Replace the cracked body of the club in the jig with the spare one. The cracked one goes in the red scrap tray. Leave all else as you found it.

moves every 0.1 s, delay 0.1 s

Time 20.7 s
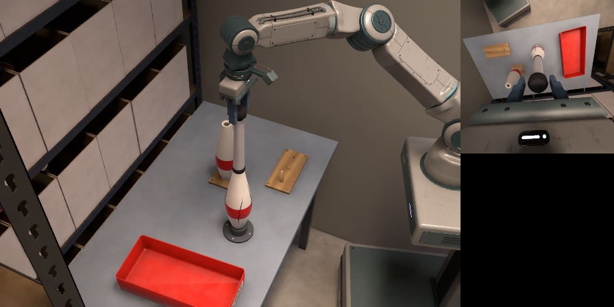C545 R504709487500600500444500417051e585664520

R500500500501557500500e503494493
R500500500501557500500
R500500500500556500500
R500499500500556500500
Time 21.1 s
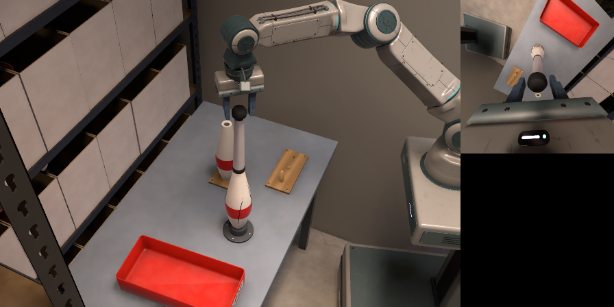C545 R504709487500600500401500486051e586661517

R501499500500556500500
R500500500500556500500e503494493
R500500500501556500500
R500500500501557500500
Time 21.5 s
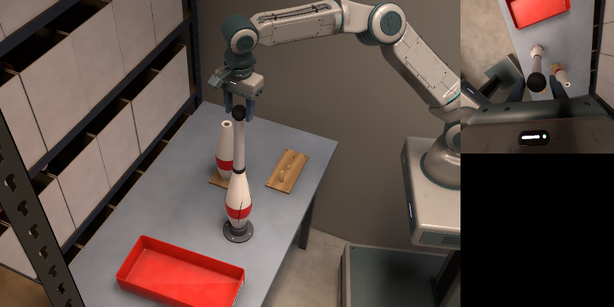C545 R504709487500600500422500563051e588658513

R500500500500557500500
R500500500500556501500e503496493
R500500501500556501500
R500499500500556500500
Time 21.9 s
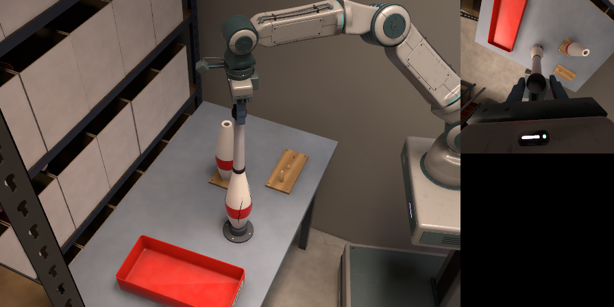C545 R504709487500600500494500600051e589656509

R501499499500556500500
R500500499500556500500
R500500500500557500500
R500500500500557500500e501498493
